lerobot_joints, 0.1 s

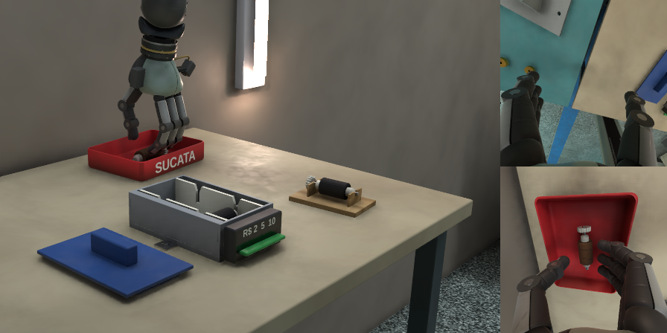R joints 89 14 -129 30 -58 28 -57, 757 -307 50, 16 -2 -99, -98 9 -16, 43, tips 0 -31 145, 23 30 147, 0 30 147, -23 30 147. L joints 113 41 -124 86 -72 19 -137, 591 320 160, 0 0 -100, 0 -100 0, 126, tips 0 76 145, 23 -74 147, 0 -74 147, -23 -74 147. Torso joints 788. Base. Camera 66 740 401, 40 -86 -31, -90 -43 3
{"right_j1.pos": 89.4, "right_j2.pos": 13.7, "right_j3.pos": -128.7, "right_j4.pos": 29.6, "right_j5.pos": -58.1, "right_j6.pos": 27.8, "right_j7.pos": -57.0, "right_grip.pos": 34, "right_thumb_x.pos": 0.0, "right_thumb_y.pos": -31.5, "right_thumb_z.pos": 144.8, "right_index_x.pos": 23.0, "right_index_y.pos": 29.6, "right_index_z.pos": 146.8, "right_middle_x.pos": 0.0, "right_middle_y.pos": 29.5, "right_middle_z.pos": 146.7, "right_ring_x.pos": -23.0, "right_ring_y.pos": 29.8, "right_ring_z.pos": 146.7, "left_j1.pos": 113.5, "left_j2.pos": 40.7, "left_j3.pos": -124.4, "left_j4.pos": 86.3, "left_j5.pos": -72.5, "left_j6.pos": 18.7, "left_j7.pos": -136.9, "left_grip.pos": 100, "left_thumb_x.pos": 0.0, "left_thumb_y.pos": 75.7, "left_thumb_z.pos": 144.9, "left_index_x.pos": 23.0, "left_index_y.pos": -74.1, "left_index_z.pos": 146.5, "left_middle_x.pos": 0.0, "left_middle_y.pos": -74.1, "left_middle_z.pos": 146.5, "left_ring_x.pos": -23.0, "left_ring_y.pos": -74.0, "left_ring_z.pos": 146.5, "t1.pos": 788.3, "forward.pos": 0.0, "left.pos": 0.0, "turn_left.pos": 0.0}

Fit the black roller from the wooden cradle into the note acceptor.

{"right_j1.pos": 95.4, "right_j2.pos": 19.6, "right_j3.pos": -125.6, "right_j4.pos": 41.8, "right_j5.pos": -61.0, "right_j6.pos": 24.0, "right_j7.pos": -61.2, "right_grip.pos": 36, "right_thumb_x.pos": 0.0, "right_thumb_y.pos": -32.4, "right_thumb_z.pos": 144.6, "right_index_x.pos": 23.0, "right_index_y.pos": 30.4, "right_index_z.pos": 146.7, "right_middle_x.pos": 0.0, "right_middle_y.pos": 30.4, "right_middle_z.pos": 146.7, "right_ring_x.pos": -23.0, "right_ring_y.pos": 30.8, "right_ring_z.pos": 146.7, "left_j1.pos": 113.5, "left_j2.pos": 40.8, "left_j3.pos": -124.4, "left_j4.pos": 86.3, "left_j5.pos": -72.5, "left_j6.pos": 18.6, "left_j7.pos": -136.9, "left_grip.pos": 100, "left_thumb_x.pos": 0.0, "left_thumb_y.pos": 75.7, "left_thumb_z.pos": 144.9, "left_index_x.pos": 23.0, "left_index_y.pos": -74.1, "left_index_z.pos": 146.5, "left_middle_x.pos": 0.0, "left_middle_y.pos": -74.1, "left_middle_z.pos": 146.5, "left_ring_x.pos": -23.0, "left_ring_y.pos": -74.0, "left_ring_z.pos": 146.5, "t1.pos": 788.3, "forward.pos": 0.0, "left.pos": 0.0, "turn_left.pos": 0.0}
